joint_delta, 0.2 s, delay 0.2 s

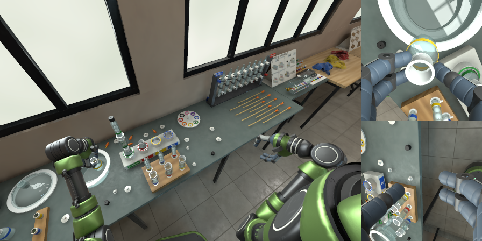R joints 59 4 134 68 -104 136, 391 -432 1109, 37 17 -91, -83 -38 -41, 41, tips 0 -29 145, 12 28 147, -12 28 147. L joints 18 10 116 17 -88 149, 538 346 1010, 2 10 -99, 96 -27 0, 23, tips 0 20 145, 12 -20 146, -12 -19 146. Torso joints 687. Base. Camera 111 -15 1692, 66 -12 -74, -18 -98 0

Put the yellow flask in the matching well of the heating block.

R500500499500500500501t500499500i500500500m500500500 L307468537454551478485t500481492i500517493m500515494 B500500500
